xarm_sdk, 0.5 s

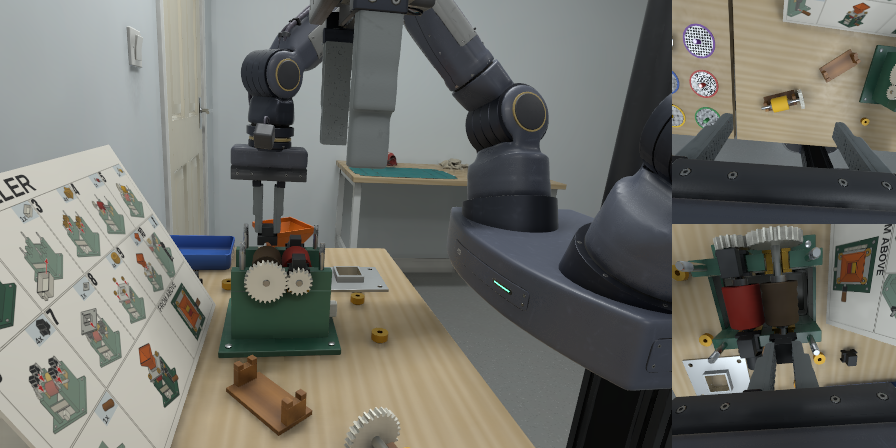R 486 -112 154, 1 0 -100, 100 -1 1, 17. L 438 269 325, 0 0 -100, 0 -100 0, 110. Base. Camera 490 553 345, -16 -95 -27, -99 15 6
right.set_servo_cartesian([486.0, -112.2, 154.4, 179.5, 0.2, 89.5])
right.set_gripper_position(130)
left.set_servo_cartesian([438.3, 268.8, 324.9, 180.0, 0.1, 0.0])
left.set_gripper_position(850)
base.move(0.0, 0.0, 0.0)

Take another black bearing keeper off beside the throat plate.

right.set_servo_cartesian([475.9, -141.8, 195.1, 179.5, 0.2, 89.6])
right.set_gripper_position(0)
left.set_servo_cartesian([438.5, 268.7, 324.8, 179.9, 0.2, 0.0])
base.move(-0.1, 0.0, 0.0)
